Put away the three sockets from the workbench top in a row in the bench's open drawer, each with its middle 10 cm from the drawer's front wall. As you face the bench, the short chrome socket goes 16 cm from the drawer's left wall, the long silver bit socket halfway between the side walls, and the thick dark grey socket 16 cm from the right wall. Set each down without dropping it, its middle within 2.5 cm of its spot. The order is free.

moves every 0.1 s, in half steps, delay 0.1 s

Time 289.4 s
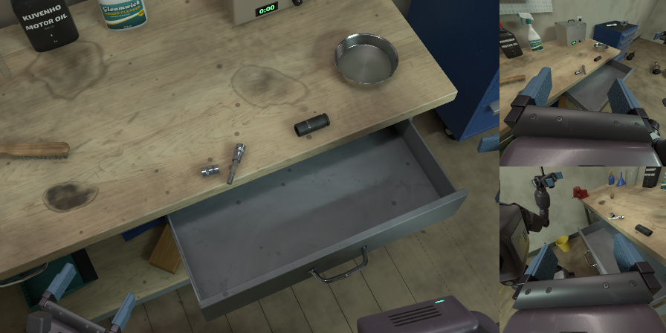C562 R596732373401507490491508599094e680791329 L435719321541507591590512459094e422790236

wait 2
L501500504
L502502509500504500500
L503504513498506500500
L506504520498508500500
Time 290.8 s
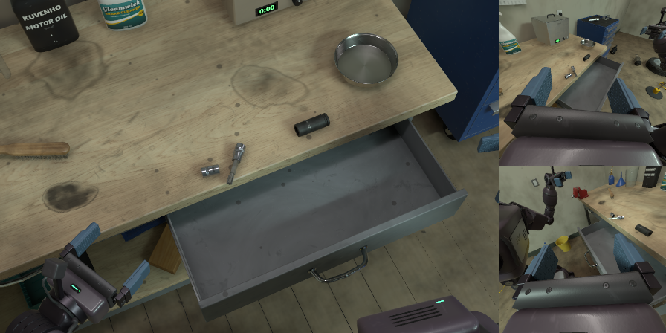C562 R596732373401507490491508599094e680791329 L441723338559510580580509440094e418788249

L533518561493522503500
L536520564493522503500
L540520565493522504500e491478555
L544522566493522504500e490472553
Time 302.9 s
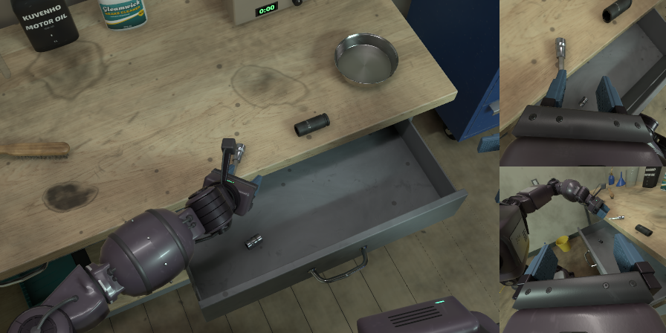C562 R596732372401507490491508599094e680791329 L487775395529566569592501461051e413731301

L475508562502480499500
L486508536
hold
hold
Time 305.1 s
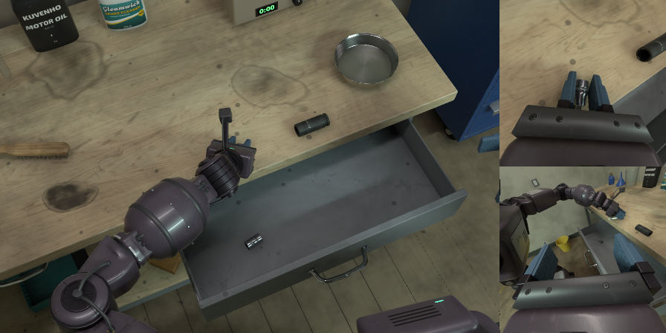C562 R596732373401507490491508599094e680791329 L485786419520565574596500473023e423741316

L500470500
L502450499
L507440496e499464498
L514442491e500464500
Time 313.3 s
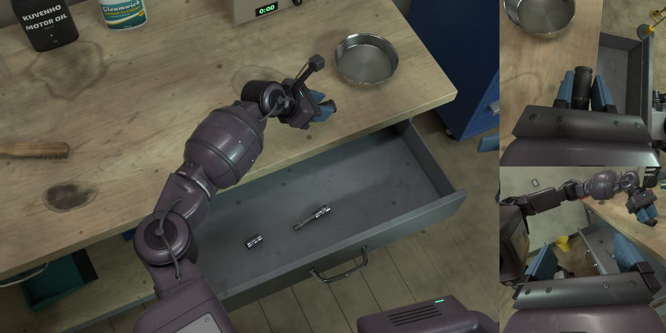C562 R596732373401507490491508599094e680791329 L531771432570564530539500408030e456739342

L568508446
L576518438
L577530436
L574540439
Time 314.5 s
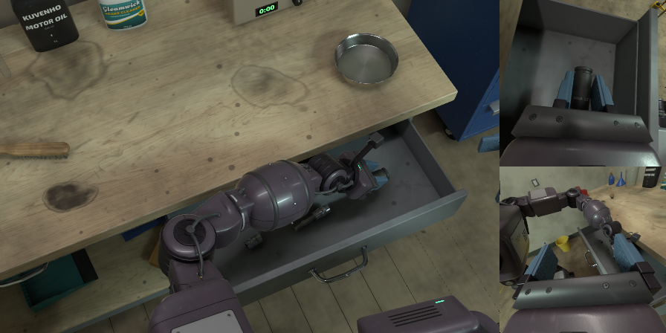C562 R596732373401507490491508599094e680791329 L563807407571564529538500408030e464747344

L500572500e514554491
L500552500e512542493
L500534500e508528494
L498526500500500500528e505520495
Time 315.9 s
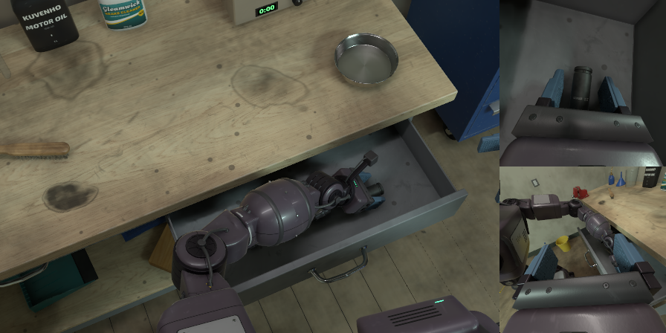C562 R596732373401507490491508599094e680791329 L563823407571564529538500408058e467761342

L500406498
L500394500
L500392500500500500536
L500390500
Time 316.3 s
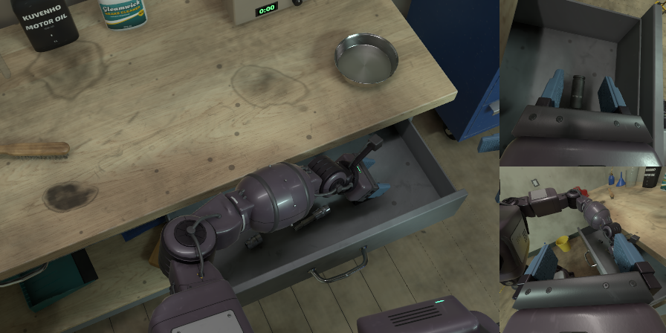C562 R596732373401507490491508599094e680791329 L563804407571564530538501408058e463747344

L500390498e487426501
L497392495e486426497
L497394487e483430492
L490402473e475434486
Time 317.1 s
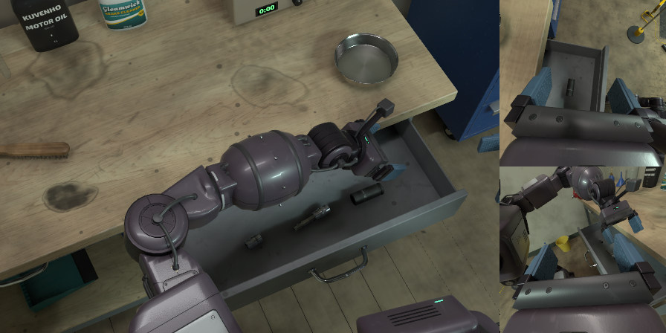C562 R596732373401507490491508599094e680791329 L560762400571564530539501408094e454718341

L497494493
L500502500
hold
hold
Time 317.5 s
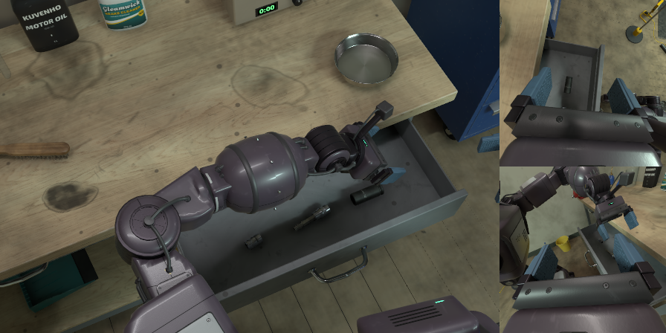C562 R596732373401507490491508599094e680791329 L559760397571564530538500408094e452715339

hold
hold
hold
hold
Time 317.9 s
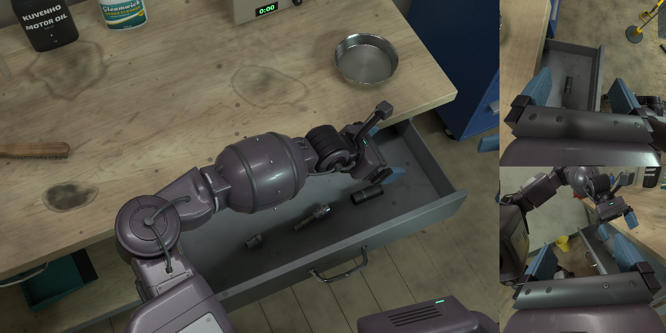C562 R596732373401507490491508599094e680791329 L558760397571564530538500408094e452715339

hold
hold
hold
hold
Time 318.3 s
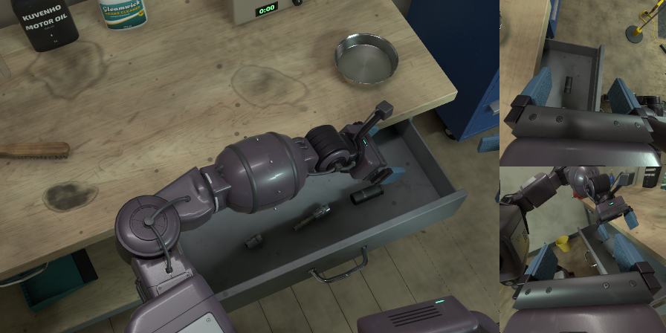C562 R596732373401507490491508599094e680791329 L558760397571564530538500408094e452715339

done
